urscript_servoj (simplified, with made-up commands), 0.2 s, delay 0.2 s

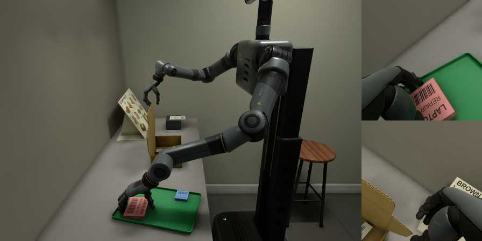R joints 33 49 -31 109 46 -83 49, 595 -199 1090, -20 13 -97, 98 -2 -20, 29, tips 17 24 123, 26 69 125, 6 70 124, -15 70 121. L joints 22 40 -31 63 49 -33 3, 636 381 839, 2 -4 -100, -99 11 -2, 96, tips 17 10 123, 29 -103 124, 6 -103 124, -18 -103 121. Torso joints 816. Base. Camera 490 1115 1462, -4 -94 -35, -100 5 -2
right: servoj([0.5678, 0.8554, -0.5492, 1.8944, 0.8113, -1.4400, 0.8519])
right: rq_move(177)
right: set_thumb([0.017, 0.024, 0.123])
right: set_index([0.026, 0.069, 0.125])
right: set_middle([0.006, 0.070, 0.124])
right: set_ring([-0.015, 0.070, 0.121])
left: servoj([0.3924, 0.6973, -0.5381, 1.0947, 0.8616, -0.5744, 0.0592])
left: rq_move(0)
left: set_thumb([0.017, 0.010, 0.123])
left: set_index([0.029, -0.103, 0.124])
left: set_middle([0.006, -0.103, 0.124])
left: set_ring([-0.018, -0.103, 0.121])
set_torso([0.816])
set_base([0.000, 0.000, 0.0000])

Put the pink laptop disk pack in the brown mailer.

right: servoj([0.5689, 0.8547, -0.5497, 1.8930, 0.8116, -1.4405, 0.8516])
right: set_thumb([0.017, 0.023, 0.124])
left: servoj([0.3968, 0.6957, -0.5402, 1.0885, 0.8665, -0.5782, 0.0558])
left: rq_move(39)
left: set_thumb([0.017, 0.002, 0.124])
left: set_index([0.027, -0.094, 0.125])
left: set_middle([0.006, -0.096, 0.124])
left: set_ring([-0.017, -0.096, 0.121])
set_base([0.000, 0.000, -0.0002])
